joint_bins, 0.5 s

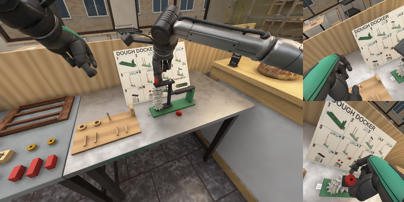R joints 115 12 -83 79 66 -80 58, 623 68 194, 0 1 -100, 99 17 0, 19, tips 7 24 124, 24 70 125, 6 45 70, -10 42 61, -22 41 55. L joints 133 72 -83 125 80 -94 85, 496 243 281, 13 -23 -96, -87 -50 0, 25, tips 16 -19 106, 16 -75 108, 7 -44 74, -10 -40 66, -21 -40 59. Torso joints 135. Base. Head 10 24. Camera 213 16 418, 75 16 -64, 17 -98 -5

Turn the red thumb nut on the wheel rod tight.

128 128 128 128 128 128 128 0 133 140 127 125 116 126 128 128 128 128 128 128 128 128 128 128 128 128 128 128 128 128 66 128 128 128 128 128 128 128 128 128 128 128 128 128 128 128 128 128 128 128 128 128
